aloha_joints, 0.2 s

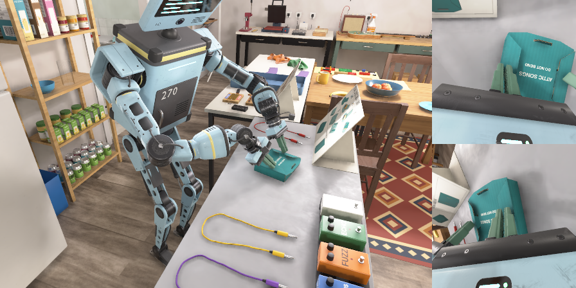R joints 69 14 -66 85 37 -55 -107, 573 50 55, 48 48 -74, -1 -84 -55, 4. L joints 70 38 -65 102 35 -78 -121, 561 192 56, 50 0 -87, 1 -100 0, 5. Torso joints 460. Base. Camera 964 -875 716, -51 70 -50, 80 60 0
[1.218, 0.658, -1.137, 1.784, 0.602, -1.357, -2.119, 0.04, 1.210, 0.244, -1.158, 1.485, 0.649, -0.967, -1.867, 0.04, 0.460, 0.000, 0.000, 0.000]

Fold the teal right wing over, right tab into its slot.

[1.211, 0.671, -1.123, 1.787, 0.624, -1.327, -2.120, 0.07, 1.211, 0.237, -1.163, 1.472, 0.656, -0.970, -1.872, 0.07, 0.459, 0.000, 0.000, 0.000]
